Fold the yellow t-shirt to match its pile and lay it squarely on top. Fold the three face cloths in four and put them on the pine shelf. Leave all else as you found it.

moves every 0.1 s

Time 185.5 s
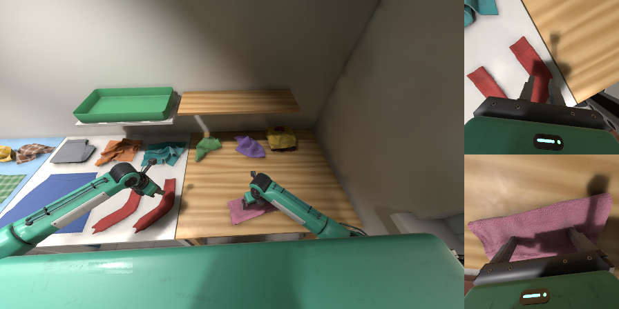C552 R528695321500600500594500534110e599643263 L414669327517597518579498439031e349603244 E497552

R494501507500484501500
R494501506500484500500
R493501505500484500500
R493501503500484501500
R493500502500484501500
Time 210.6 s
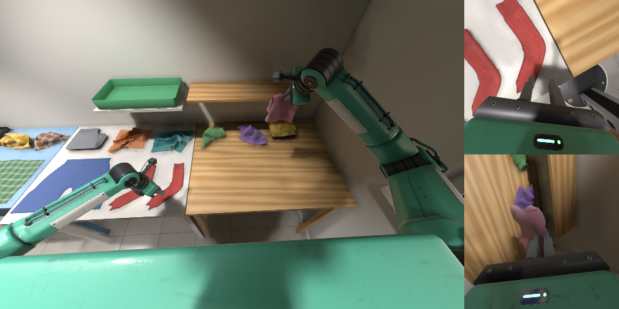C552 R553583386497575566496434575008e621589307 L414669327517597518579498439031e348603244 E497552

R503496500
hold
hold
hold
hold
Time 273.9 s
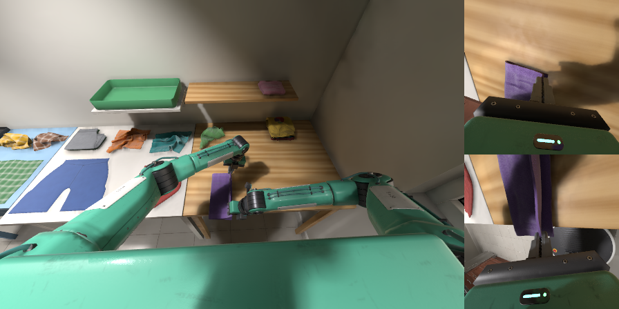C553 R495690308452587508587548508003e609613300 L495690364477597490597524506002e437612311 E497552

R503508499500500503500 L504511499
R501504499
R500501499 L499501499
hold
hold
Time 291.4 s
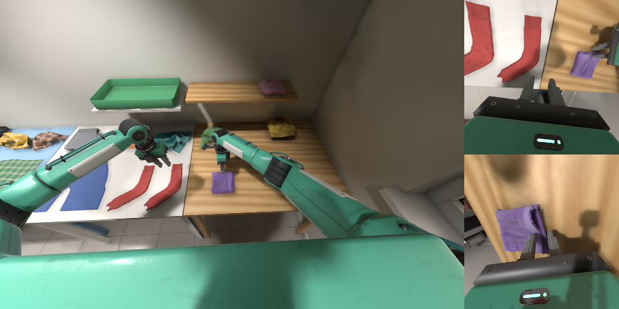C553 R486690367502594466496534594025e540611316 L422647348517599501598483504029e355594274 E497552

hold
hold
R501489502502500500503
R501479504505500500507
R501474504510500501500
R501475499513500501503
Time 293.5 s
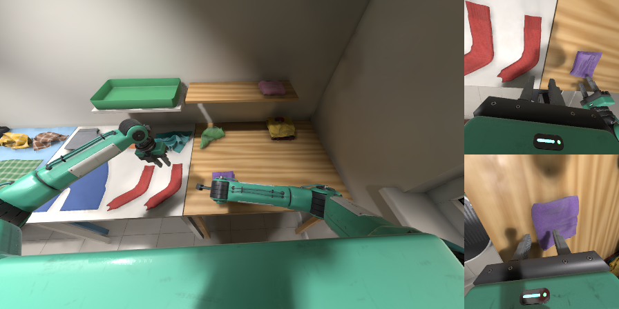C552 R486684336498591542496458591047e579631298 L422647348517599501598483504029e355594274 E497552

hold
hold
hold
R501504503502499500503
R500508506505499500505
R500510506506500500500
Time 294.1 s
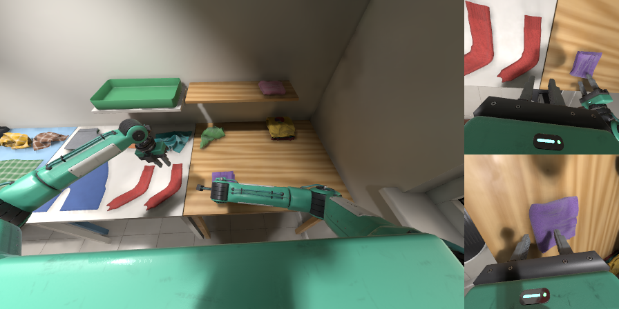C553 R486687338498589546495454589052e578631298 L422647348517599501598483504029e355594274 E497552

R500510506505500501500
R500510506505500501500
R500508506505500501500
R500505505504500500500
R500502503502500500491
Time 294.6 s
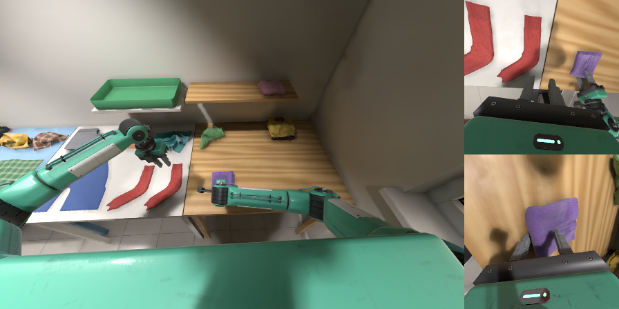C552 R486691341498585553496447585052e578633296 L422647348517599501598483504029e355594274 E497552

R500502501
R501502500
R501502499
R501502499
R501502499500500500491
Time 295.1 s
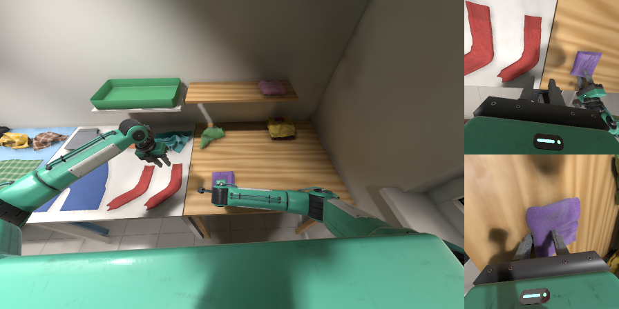C552 R486693341498585553496447585043e577633296 L422647348517599501598483504029e355594274 E497552

R500502499
R500501500500500500491
R501501500
R501501500500500500491
R501501500
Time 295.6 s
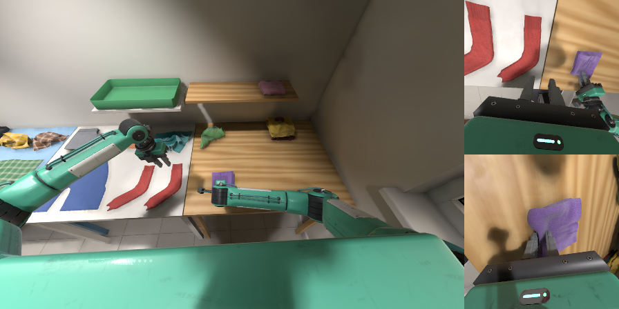C552 R485694342498585553496447585017e577633296 L422647348517599501598483504029e355594274 E497552

R501501500500500500492
hold
R502500500500500500495
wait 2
R501502498
R501502498499500500497
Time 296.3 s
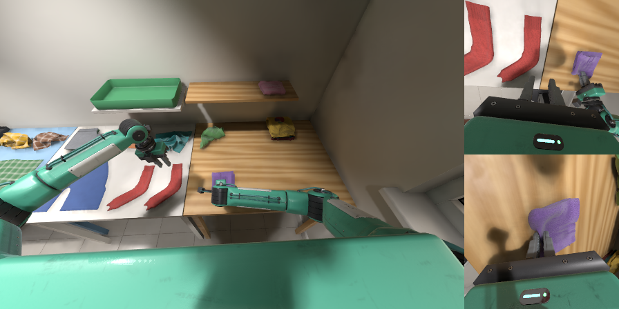C552 R486694342498584554496446584008e577633296 L422647348517599501598483504029e355594274 E497552

hold
R501502499499500500497
R501502499499500500497
R501501499500500500497
R501497500499500500497
R501489502498500500497e501493508
R501477507498500500497
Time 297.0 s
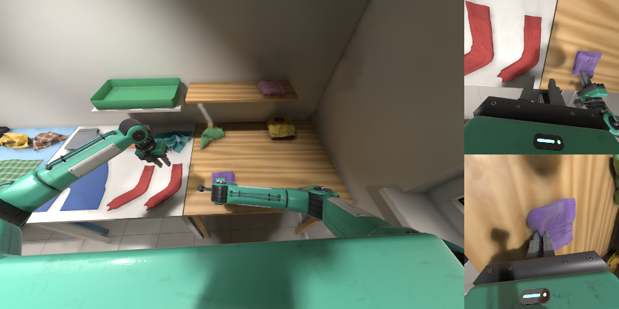C552 R486692343498585552496447585007e577632297 L422647348517599501598483504029e355594274 E497552

R501465512497500500497
R501459516
R501458518499500500497
R502460520
R504460522
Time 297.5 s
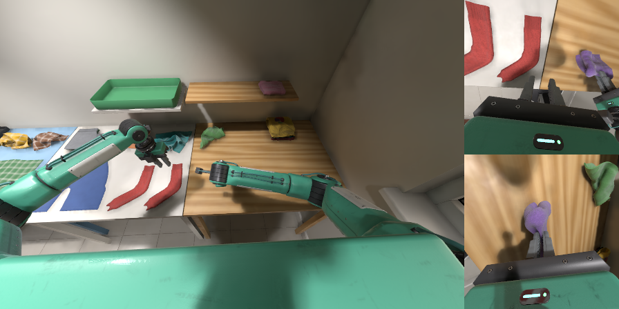C553 R486670353498587550496450587007e578625305 L422647348517599501598483504029e355594274 E497552

R505460522
R506460521
R507460519e503480517
R508459517502500500500e505479516
R509459515503500500500
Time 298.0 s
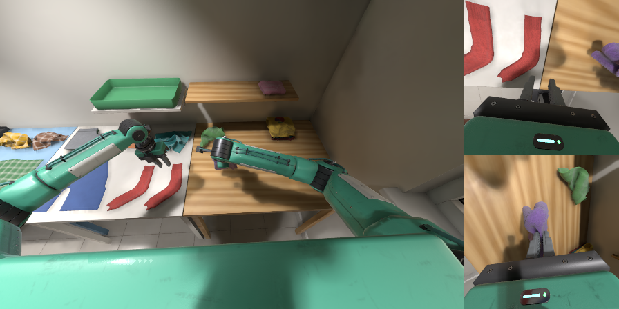C553 R489648363498586551496449586007e579615314 L422647348517599501598483504029e355594274 E497552

R511459513503500500500
R512458512503500500500
R513457512504500500500
R514458511504500500500
R514458511504500500500
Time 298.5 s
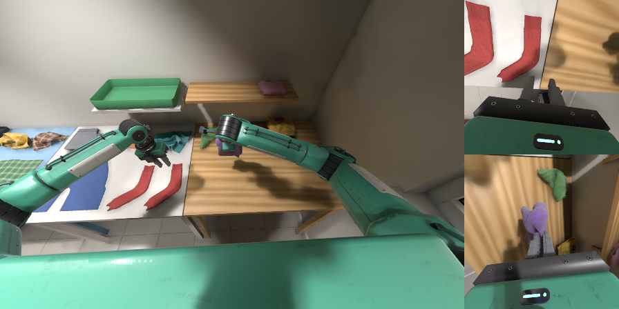C553 R494628370498583555496445583007e583605319 L422647348517599501598483504029e355594274 E497552

R515457511504500500500
R516458511504500500500
R516459510503500500500
R515457510503500501500
R515458510504500501500
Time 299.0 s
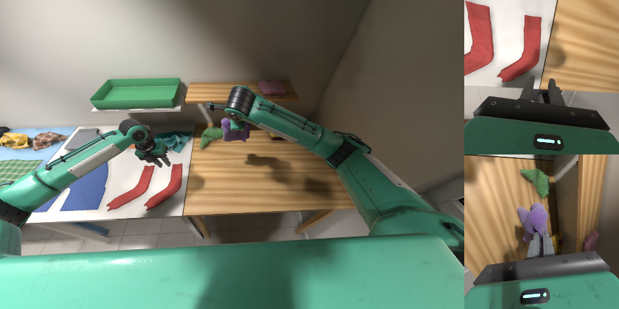C553 R502606376497580560497440580007e588595323 L422647348517599501598483504029e355594274 E497552

R515459511505500500500
R515460510505500500500
R514463509504500500500
R512470507503500500500
R510477505503500500500
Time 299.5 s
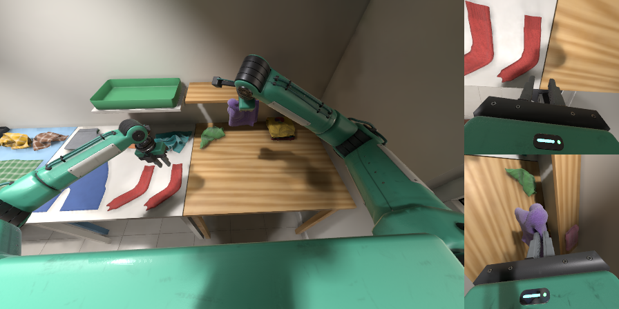C553 R509585382497576565497435576007e591585326 L422647348517599501598483504029e354594274 E497552

R507485502
R503493500
R501498499501500500500
hold
hold
hold
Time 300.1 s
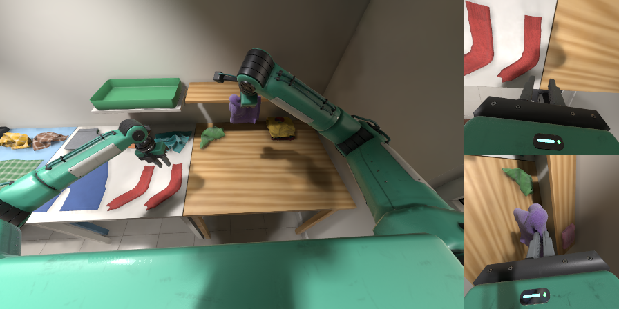C553 R510582382497575566497434575007e592583326 L422647348517599501598483504029e354594274 E497552

B504499500
B514498500
B527497499
L502501503 B538495499
B543494499
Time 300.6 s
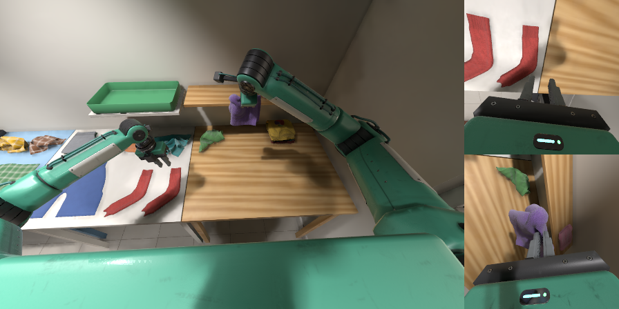C552 R510582383497574567497433574007e593583331 L422647349517599501598483504029e355594279 E497552

B544494499
B539495499
B531496499
B519497499
hold
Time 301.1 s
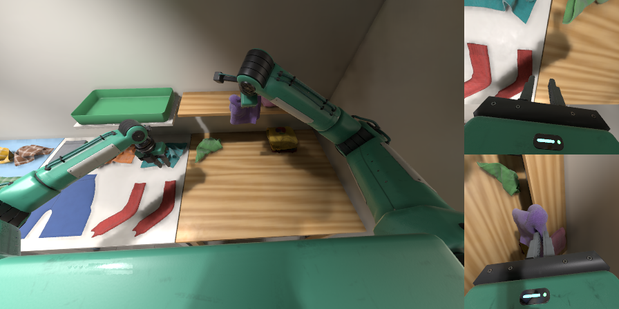C553 R510583381497575566497434575007e592583324 L422647347517599500598483505029e354594272 E497552

hold
hold
hold
hold
hold
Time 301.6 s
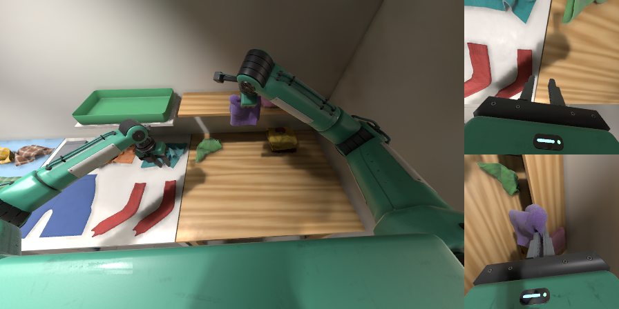C552 R510582382497575566496433575007e592583326 L422647348517599501598483504029e355594274 E497552

hold
hold
hold
hold
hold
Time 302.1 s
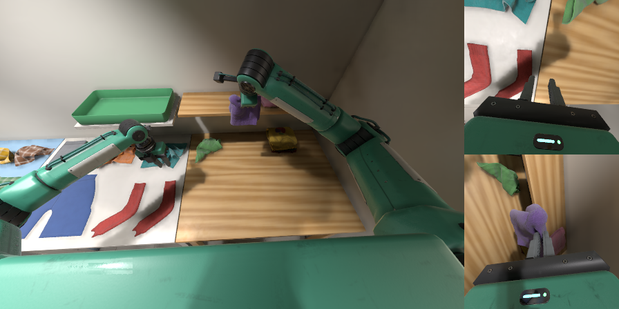C553 R510582382497575566497433575007e592583326 L422647348517599501598483504029e354594274 E497552

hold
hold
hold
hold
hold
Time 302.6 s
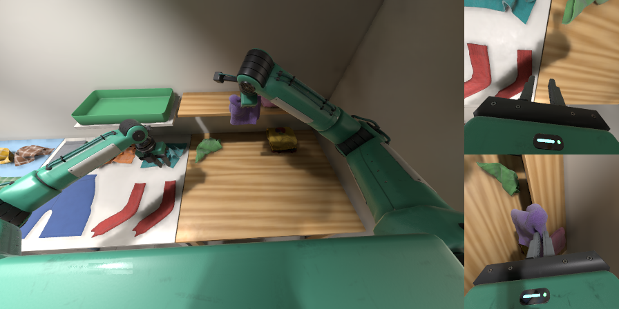C553 R510582382497575566497434575007e592583326 L422647348517599501598483504029e354594274 E497552

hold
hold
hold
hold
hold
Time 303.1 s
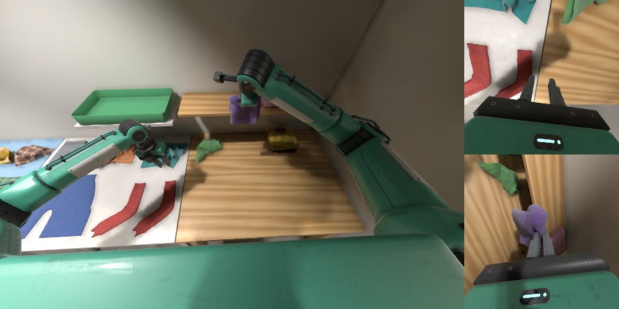C553 R510582382497575566497434575007e592583326 L422647348517599501598483504029e355594274 E497552

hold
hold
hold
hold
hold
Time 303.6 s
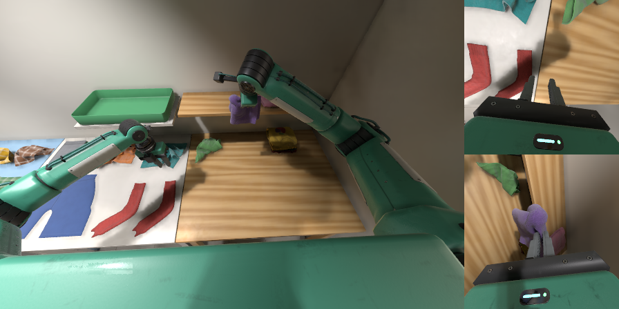C553 R510582382497575566497434575007e592583326 L422647348517599501598483504029e355594274 E497552

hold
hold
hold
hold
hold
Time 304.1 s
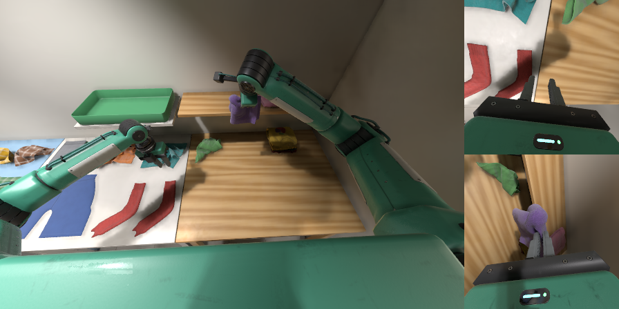C553 R510582382497575566497434575007e592583326 L422647348517599501598483504029e355594274 E497552

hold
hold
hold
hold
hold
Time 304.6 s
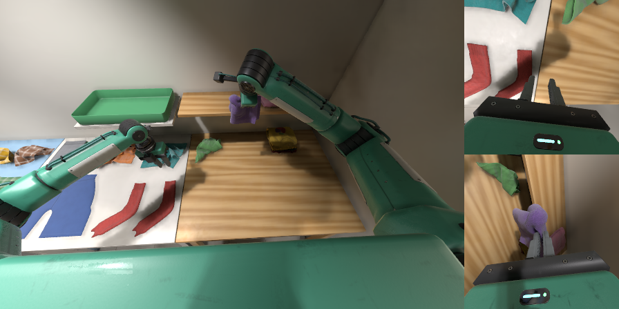C553 R510582382497575566497434575007e592583326 L422647348517599501598483504029e355594274 E497552

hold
R500498506502500500500
R500496514503500500500
R499494522504500500500
R498493528506500501500
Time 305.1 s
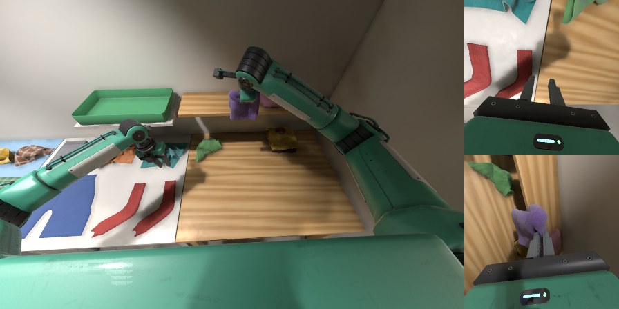C553 R510581390497572569497431572007e591582327 L422647348517599501598483504029e354594274 E497552

R498494531506500501500
R499494531506499500500
R499495531506499500500
R499496531507500501500
R498496530507500501500
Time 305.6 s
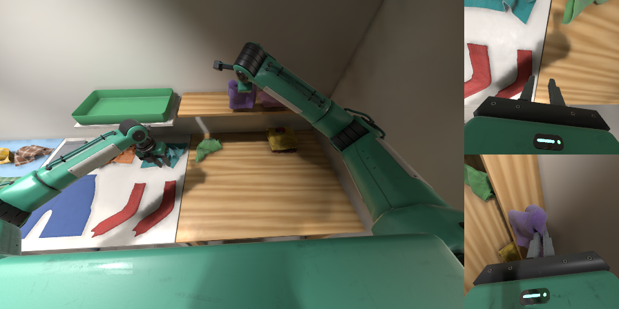C553 R508579407496564576497424564007e588580328 L422647348517599501598483504029e355594274 E497552

R498497530506500500500
R499498532505500500500
R499499534504500500500
R499500536504500500500
R499501537504500501500
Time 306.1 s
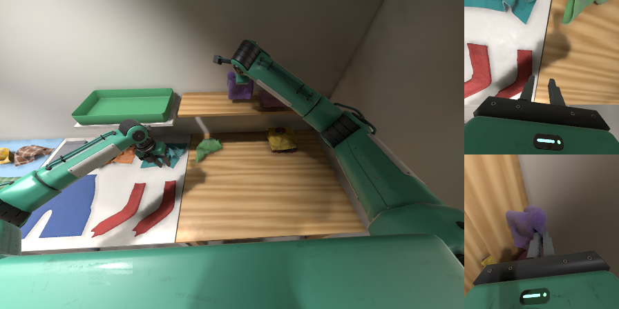C553 R507579424496560580497420559007e581578330 L422647348517599501598483504029e355594274 E497552

R499501536504499501497
R500501535504500501500
R500501530504500500500
R499502525504500500500
R500502517
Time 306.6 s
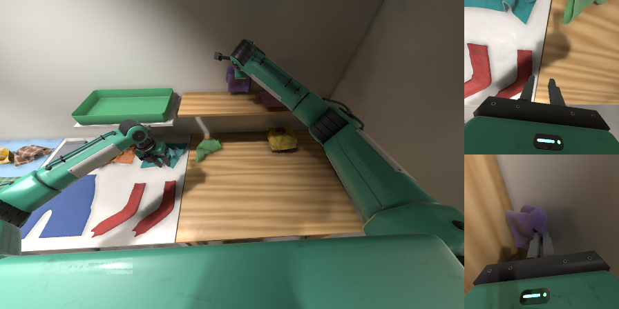C553 R507581442496555584497416555007e572576333 L422647347517599501598483504029e355594274 E497552

R501503509503500501500
R502504504
R502508501
R501509500
R500511499
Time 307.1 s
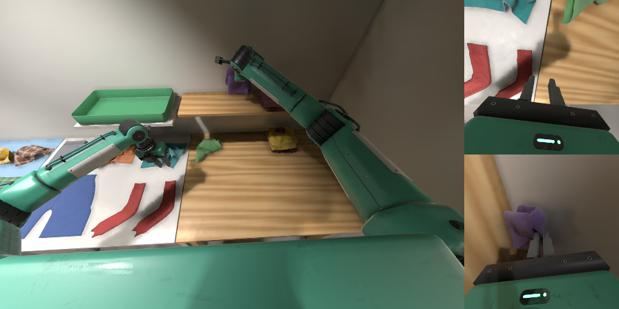C553 R506585446496553585498415553007e570577332 L422647347517599501598483504029e354594274 E497552

R501511499
R501509499
R502504499
R501501498
hold
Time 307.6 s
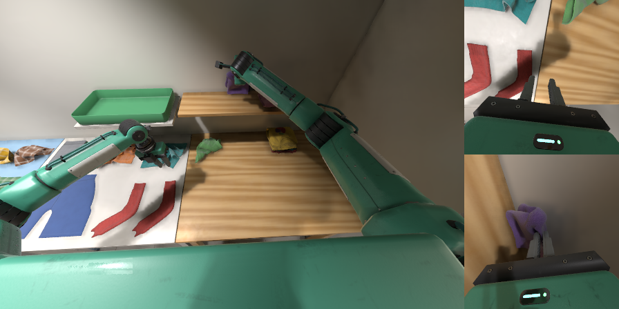C553 R506589446496553585498415553007e570579332 L422647347517599501598483504029e355594274 E497552

hold
hold
hold
R502498499
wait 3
R502500495
R502503491
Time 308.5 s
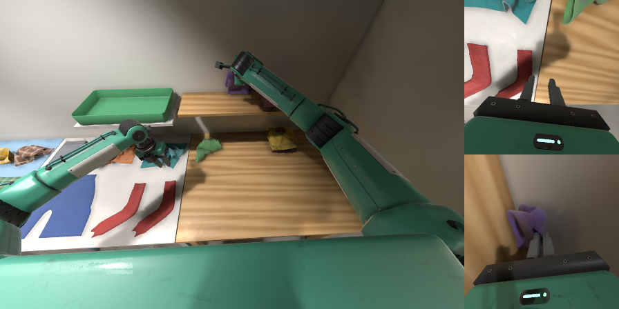C553 R507589445496553585498415553007e571580332 L422647347517599501598483504029e355594274 E497552

R502504485e508505498
R503503481e512505497
R503503479
R503503479
R502505480
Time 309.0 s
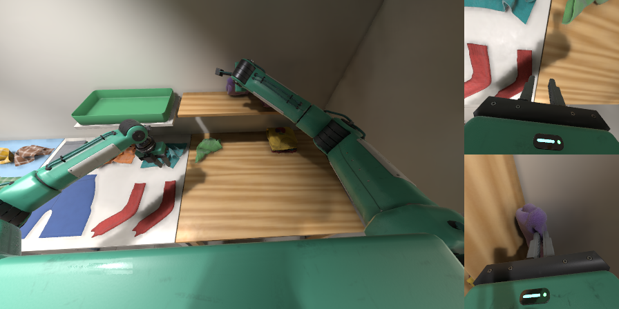C553 R507592436496553585498415553007e578583330 L422647347517599501598483504029e354594274 E497552

R502506482500500500500
R502507484499500500500
R502509484
R502510484499500500500
R502510485
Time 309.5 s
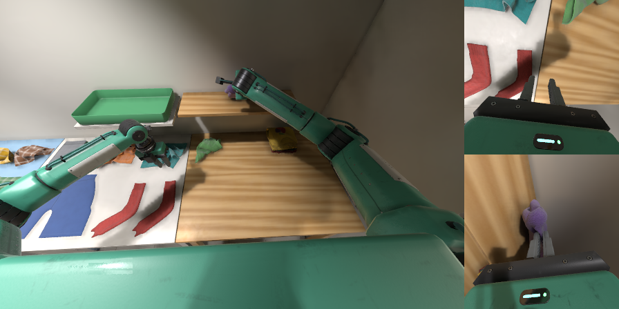C553 R507596428496554584498416554007e582588327 L422647348517599501598483504029e355594274 E497552

R502511486499500500500
R502513486499500500500
R502513488499500500500
R502514489498500500500
R502514490498500499500
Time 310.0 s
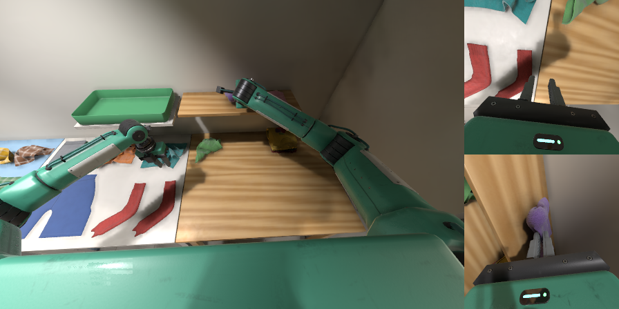C553 R508605421496557582497418557007e585592325 L422647348517599501598483504029e355594274 E497552

R502513489498500499500
R501513490498500500500
R501512491497500500500
R501511492497500500500
R502510493
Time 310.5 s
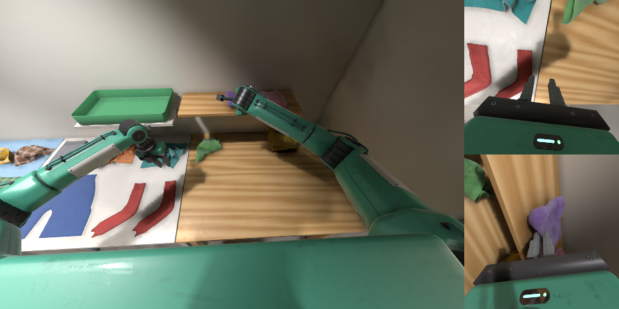C553 R508611417496560580497420560007e586596323 L422647348517599501598483504029e355594274 E497552

R502508495498500500500
R501505497
R501502498
hold
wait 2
R501499499499500500509
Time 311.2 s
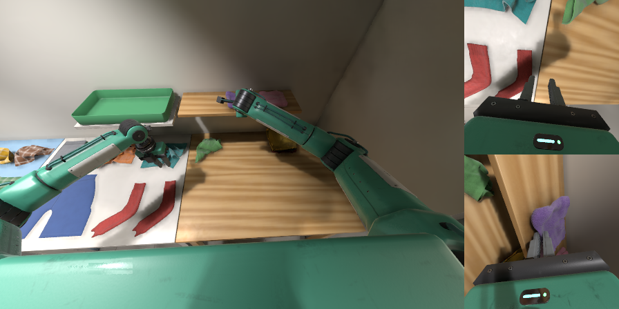C553 R508613416496561579497421561007e586597322 L422647348517599501598483504029e355594274 E497552

R501497500
R501496501499499500514
R501495501
R501496500500500500504
R501496499
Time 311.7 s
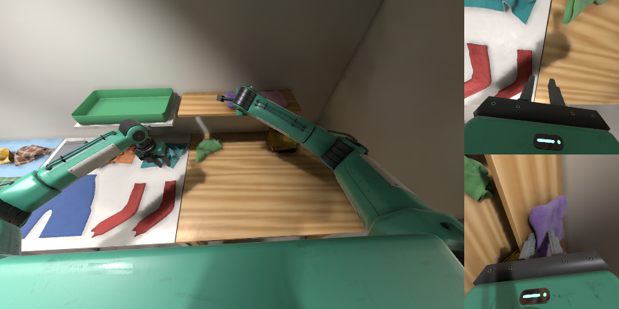C553 R508612417496562579496421562028e586596323 L422647348517599501598483504029e355594274 E497552

R501497499
hold
hold
hold
R501498494 L502500501500499500500
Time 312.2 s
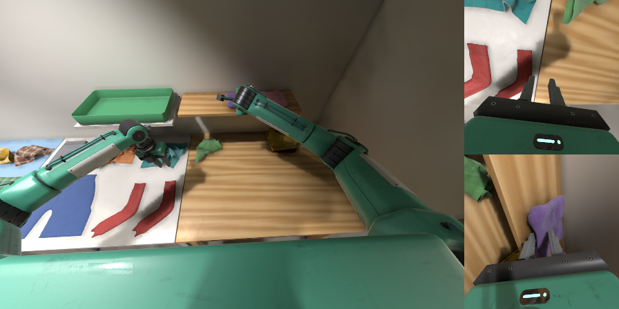C553 R508612417496562579496421562028e586596323 L422647348517599501598483504029e355594274 E497552

R502498489 L503501504500497500500
R502498483 L504503507500495501500
R503497479500500501500e509501497 L505506510500494501500
R503496476 L506508512500493501500
R503494474499501502500 L507509513501492501500
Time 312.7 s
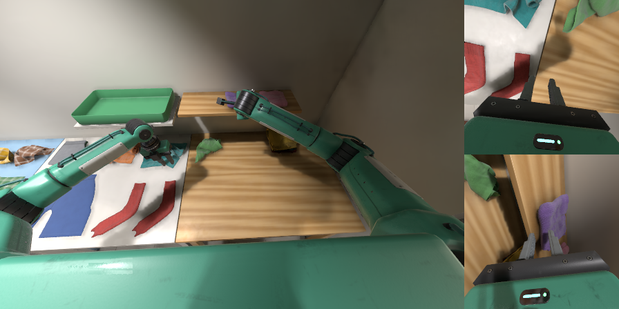C553 R508610408495562579497421561028e590597321 L424650352516599502598484513029e358596277 E497552

R503493472496502505500 L508510514501491501500
R502491470494503507500 L509513515501489500497
R502490470494503508500 L509515516501488500500
R502489469494503508503 L509516516501488500500
R502490470494503508500 L509516516501489500500
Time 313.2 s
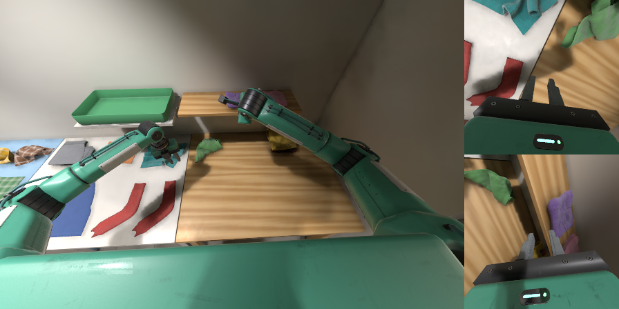C553 R509605391491568573511428569031e594599318 L428658362514599506592484535026e364602282 E497552

R501493471494504509500 L509516515501489500500
R501498473494504511500 L508515514500491501500
R500501474494504512500 L507514512500493501500
R500504475493504513500 L507513512500493500500
R498506475493504513503 L506513512500493500500
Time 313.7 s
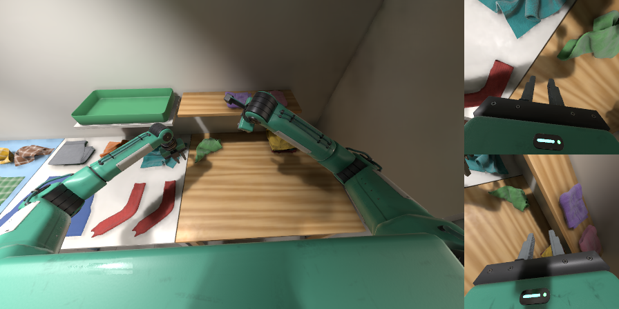C553 R509605378482573566529440574031e597605313 L432666369513599508587485548026e372607287 E497552

R497509475493504513500 L506513511500494500500
R496511475493504513500 L506513510500494501497
R496514476494504513500 L506513510500494501500
R495517476494504513500 L506512511500493500500
R494519477493504513500 L505512510500493500500
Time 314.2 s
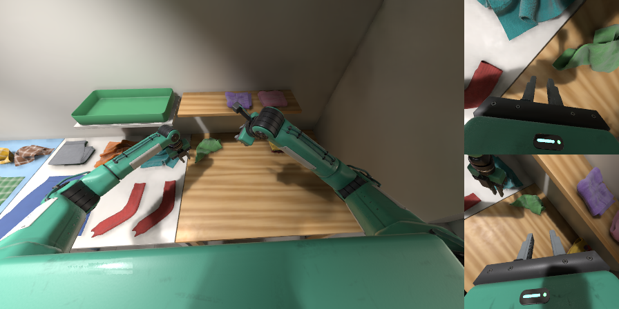C553 R506614365467574558549460578034e599616304 L435675376511599508579486559023e379610291 E497552

R493521478493504513503 L505512509500494501500
R492524478494504513500 L504512509500494501500
R492528478494504513500 L505511509500493500500e514501509
R491530479493504513500 L504511508500493500500
R490531481493504513500 L504511507500494500500
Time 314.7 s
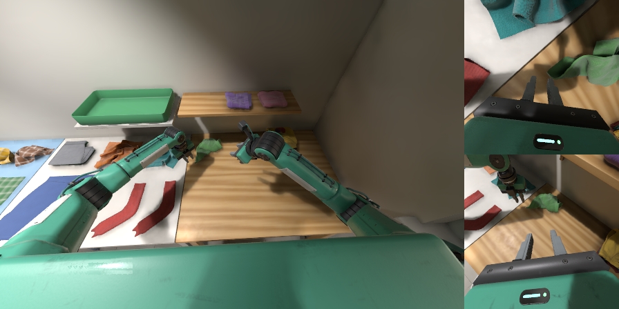C553 R502627355455572553561481577037e601629289 L437681381509599509573487568023e386612295 E497552

R491531482494504512500 L503510505500494500500
R492529484495503511503 L503508504500495500500
R493524488496503509500 L501506503500496501500
R495518491497502506500 L501504502500497501500
R497509495499501503500
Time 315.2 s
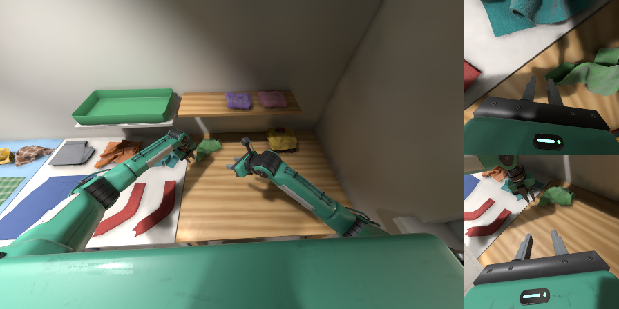C553 R497642348445567549567500574040e601638274 L438686384508599509567488574023e391614297 E497552

hold
L500499499
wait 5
R499499499 L499499500
hold
hold
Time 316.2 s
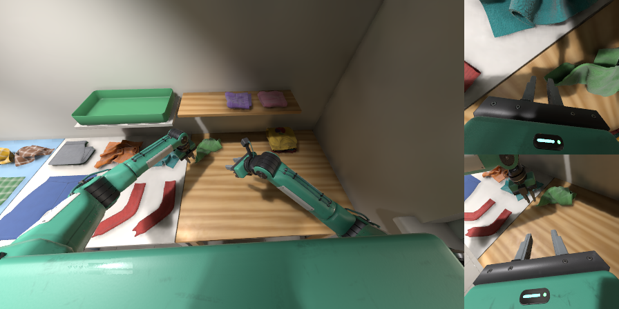C553 R497642348445567550567500574040e600638274 L438686384508599509567488574023e391614297 E497552

hold
L501501499
L502504499
L503508500499500500500
L504510501
L505511502499500501500
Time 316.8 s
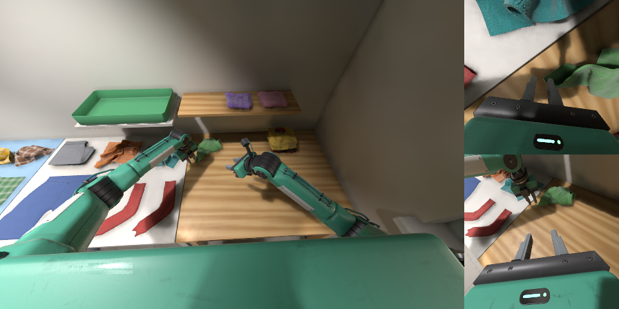C553 R497642348445567550567500574040e600638274 L439689384508599508567489574023e393615298 E497552

L504511502
L504509503499500501500
L504508502
L503506502
L502504501500500501500
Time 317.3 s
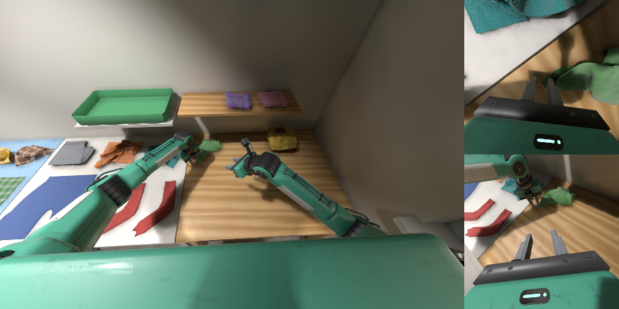C553 R497642347445567550567500574040e600638274 L441695386507600506567491574023e399616300 E497552

L501501501
hold
hold
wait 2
L500501499
L500502499
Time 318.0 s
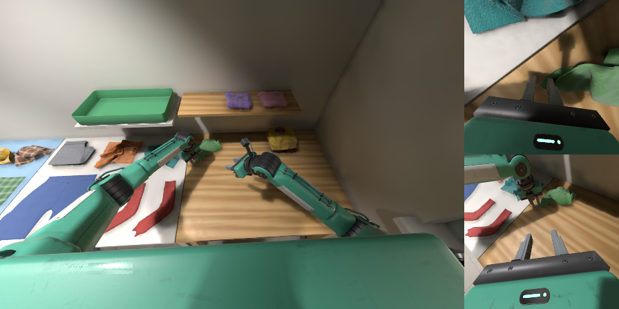C553 R497642347445567550567500574040e600638274 L441695387506600506567491574023e400616301 E497552

L501502499
L500502499
L500503499
hold
L500501499
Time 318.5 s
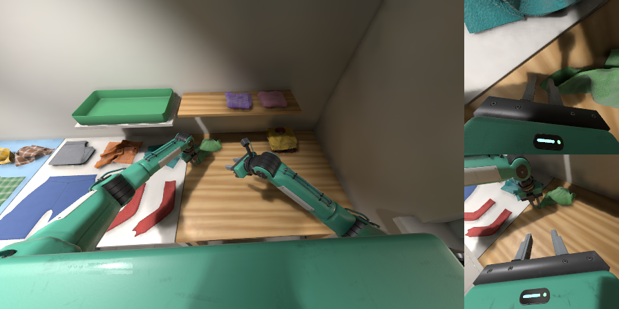C552 R497642348445567550567500574040e600638274 L441697387506600507567491574023e401616301 E497552

L500502499
R500499500
L501502499500500500496
hold
L501502499500500500496
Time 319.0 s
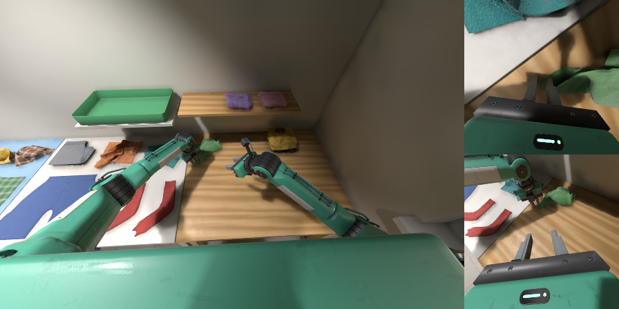C552 R497642348445567550567500574040e600638274 L441697387506600507567491574019e401617301 E497552

L501502500
L501501500499500500496
L502502500
L502502500500500501497
hold
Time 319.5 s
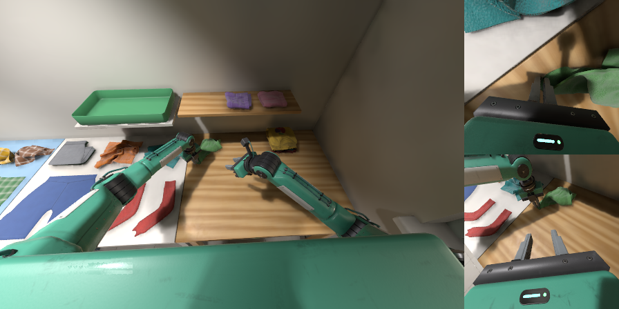C552 R497642348445567550567500574040e600638274 L442697388506600507567491574007e402616302 E497552

L501502499500500500497
hold
L501502499500500500497
L501502500
L501502500
